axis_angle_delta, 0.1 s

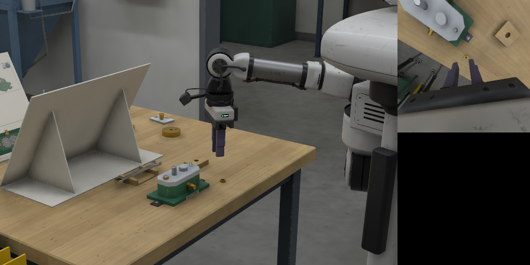R 733 -59 93, 0 1 -100, 88 -48 0, 25. Base. Camera -402 1027 683, 70 -63 -33, -67 -74 0

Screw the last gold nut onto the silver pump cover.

position: -0.1 -1.5 -2.5; rotation: -0.02 -0.01 1.00 26.8
base: 0.0 0.0 0.0
